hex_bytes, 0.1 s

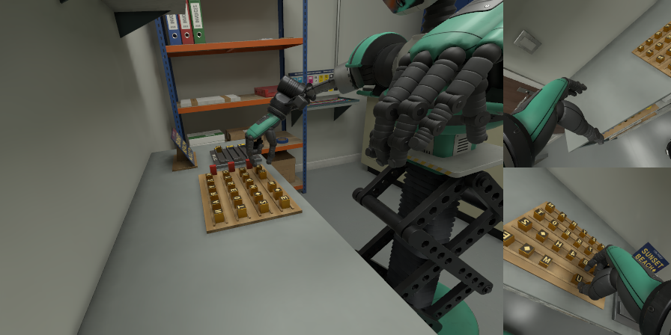R 9 254 671, 0 100 0, -97 0 -25, 15, tips 15 26 124, 15 68 126, 7 44 74, -10 40 66, -22 39 60. L 178 82 243, 0 100 0, 98 0 20, 96, tips 15 12 123, 21 -106 124, 4 -106 125, -12 -107 122, -28 -104 102. Camera 317, -3 37 93, 100 8 0

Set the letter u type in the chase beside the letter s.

8007FB85A800800800D8B800800800800800800800800800800800800800800800800800800800800800000800800800800800800800800800800800800800800800
